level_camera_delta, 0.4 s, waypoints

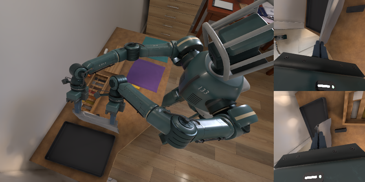R -270 640 231, -16 80 -57, 22 60 77, 3. L -89 633 173, -16 80 -58, 22 60 77, 2. Base. Camera 808, 4 88 48, 100 -5 0

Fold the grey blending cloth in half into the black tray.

R495499497498500500498 L496500497499500501498 B500500500
